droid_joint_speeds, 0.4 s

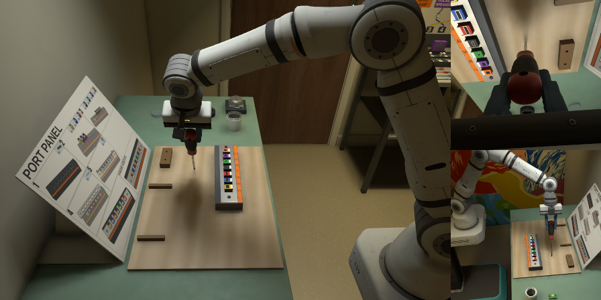R joints 24 27 91 -25 57 -98, 567 -311 172, -3 -37 -93, 100 -6 -1, 31. Torso joints 461. Base. Camera 529 409 674, -6 -80 -60, -100 5 3

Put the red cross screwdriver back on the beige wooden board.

[-0.20, 0.03, 0.25, -0.09, -0.18, 0.34, 0.76, -0.001, 0.000, 0.000, 0.000]
